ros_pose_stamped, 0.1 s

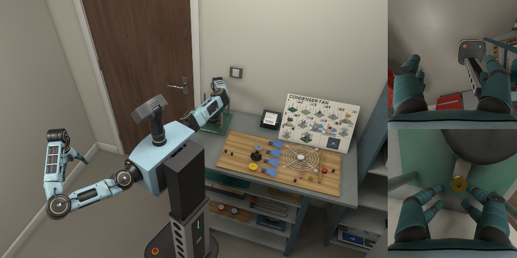R 246 -733 44, -4 2 -100, 82 57 -3, 40, tips 19 -26 131, 19 30 132, -19 26 131, -19 -26 131. L 339 322 313, 0 0 -100, 0 -100 0, 112, tips 19 66 131, 19 -66 131, -19 -66 131, -19 66 131. Base. Camera -752 657 1457, 48 -54 -69, -77 -64 -4
right_pose: {position: {x: 0.2464, y: -0.7326, z: 0.0436}, orientation: {x: -0.464, y: -0.886, z: 0.003, w: 0.023}}
right_gripper: {position: 0.0400}
right_thumb: {thumb_x: 0.0186, thumb_y: -0.0258, thumb_z: 0.1312}
right_index: {index_x: 0.0186, index_y: 0.0304, index_z: 0.1320}
right_middle: {middle_x: -0.0186, middle_y: 0.0260, middle_z: 0.1312}
right_ring: {ring_x: -0.0186, ring_y: -0.0263, ring_z: 0.1308}
left_pose: {position: {x: 0.3392, y: 0.3222, z: 0.3132}, orientation: {x: -1.000, y: 0.000, z: 0.001, w: 0.000}}
left_gripper: {position: 0.1117}
left_thumb: {thumb_x: 0.0186, thumb_y: 0.0661, thumb_z: 0.1311}
left_index: {index_x: 0.0186, index_y: -0.0661, index_z: 0.1310}
left_middle: {middle_x: -0.0186, middle_y: -0.0661, middle_z: 0.1310}
left_ring: {ring_x: -0.0186, ring_y: 0.0661, ring_z: 0.1310}
base: {forward: 0.0000, left: 0.0000, turn_left: 0.000}

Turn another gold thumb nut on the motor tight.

right_pose: {position: {x: 0.2676, y: -0.7277, z: 0.0440}, orientation: {x: -0.464, y: -0.886, z: -0.005, w: -0.006}}
right_gripper: {position: 0.0343}
right_thumb: {thumb_x: 0.0192, thumb_y: -0.0252, thumb_z: 0.1306}
right_index: {index_x: 0.0186, index_y: 0.0246, index_z: 0.1310}
right_middle: {middle_x: -0.0186, middle_y: 0.0264, middle_z: 0.1315}
right_ring: {ring_x: -0.0186, ring_y: -0.0259, ring_z: 0.1312}
left_pose: {position: {x: 0.3390, y: 0.3207, z: 0.3138}, orientation: {x: -1.000, y: 0.000, z: 0.001, w: 0.000}}
base: {forward: -0.0002, left: -0.0001, turn_left: 0.000}
